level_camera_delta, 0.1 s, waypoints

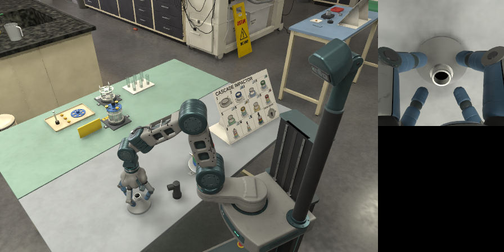R -244 998 829, 0 100 0, -97 0 25, 66, tips 0 -41 157, 44 0 158, 0 44 158, -44 0 158. Base. Camera 1063, -1 61 80, 100 2 0

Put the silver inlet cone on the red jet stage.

R500500500500500500463t500520500i479500500m500479500r522500500 B500500501
